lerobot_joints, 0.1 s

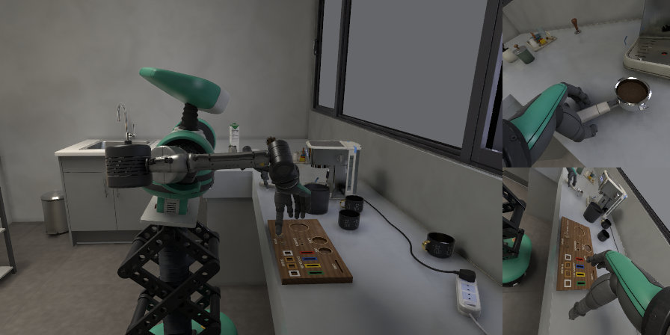R joints 70 116 -57 113 136 -74 -63, 329 -423 1042, 0 0 -100, 51 86 0, 96, tips 15 -12 123, 21 106 124, 4 106 125, -13 107 122, -28 104 102. L joints -13 37 27 127 28 -78 57, 428 430 870, 23 -22 -95, -67 -74 0, 43, tips 15 -18 124, 24 -75 125, 6 -75 125, -10 -41 66, -22 -39 60. Torso joints 236. Base. Camera 155 -1202 1395, 10 96 -25, 99 -10 1
{"right_j1.pos": 69.8, "right_j2.pos": 116.1, "right_j3.pos": -57.0, "right_j4.pos": 112.9, "right_j5.pos": 136.3, "right_j6.pos": -73.9, "right_j7.pos": -63.2, "right_grip.pos": 100, "right_thumb_x.pos": 15.0, "right_thumb_y.pos": -12.1, "right_thumb_z.pos": 123.1, "right_index_x.pos": 21.1, "right_index_y.pos": 105.7, "right_index_z.pos": 124.2, "right_middle_x.pos": 4.0, "right_middle_y.pos": 106.3, "right_middle_z.pos": 125.3, "right_ring_x.pos": -12.5, "right_ring_y.pos": 106.7, "right_ring_z.pos": 121.6, "right_little_x.pos": -28.1, "right_little_y.pos": 104.4, "right_little_z.pos": 102.2, "left_j1.pos": -13.1, "left_j2.pos": 37.3, "left_j3.pos": 27.4, "left_j4.pos": 127.5, "left_j5.pos": 27.7, "left_j6.pos": -78.2, "left_j7.pos": 56.8, "left_grip.pos": 44, "left_thumb_x.pos": 15.0, "left_thumb_y.pos": -17.7, "left_thumb_z.pos": 124.4, "left_index_x.pos": 23.7, "left_index_y.pos": -75.3, "left_index_z.pos": 125.5, "left_middle_x.pos": 6.2, "left_middle_y.pos": -75.2, "left_middle_z.pos": 125.4, "left_ring_x.pos": -9.6, "left_ring_y.pos": -40.5, "left_ring_z.pos": 66.3, "left_little_x.pos": -21.5, "left_little_y.pos": -38.8, "left_little_z.pos": 59.8, "t1.pos": 236.0, "forward.pos": 0.0, "left.pos": 0.0, "turn_left.pos": 0.0}

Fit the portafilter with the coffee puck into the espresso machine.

{"right_j1.pos": 69.8, "right_j2.pos": 116.1, "right_j3.pos": -56.9, "right_j4.pos": 112.9, "right_j5.pos": 136.4, "right_j6.pos": -74.0, "right_j7.pos": -63.1, "right_grip.pos": 100, "right_thumb_x.pos": 14.9, "right_thumb_y.pos": -12.0, "right_thumb_z.pos": 123.1, "right_index_x.pos": 21.1, "right_index_y.pos": 105.6, "right_index_z.pos": 124.2, "right_middle_x.pos": 3.9, "right_middle_y.pos": 106.3, "right_middle_z.pos": 125.3, "right_ring_x.pos": -12.6, "right_ring_y.pos": 106.7, "right_ring_z.pos": 121.6, "right_little_x.pos": -28.2, "right_little_y.pos": 104.3, "right_little_z.pos": 102.2, "left_j1.pos": -13.9, "left_j2.pos": 37.9, "left_j3.pos": 27.3, "left_j4.pos": 127.2, "left_j5.pos": 27.8, "left_j6.pos": -77.2, "left_j7.pos": 57.4, "left_grip.pos": 44, "left_thumb_x.pos": 15.1, "left_thumb_y.pos": -17.8, "left_thumb_z.pos": 124.4, "left_index_x.pos": 23.6, "left_index_y.pos": -75.7, "left_index_z.pos": 124.8, "left_middle_x.pos": 6.2, "left_middle_y.pos": -75.0, "left_middle_z.pos": 125.3, "left_ring_x.pos": -9.6, "left_ring_y.pos": -40.5, "left_ring_z.pos": 66.5, "left_little_x.pos": -21.3, "left_little_y.pos": -38.8, "left_little_z.pos": 59.8, "t1.pos": 235.1, "forward.pos": 0.0, "left.pos": 0.1, "turn_left.pos": 0.0}
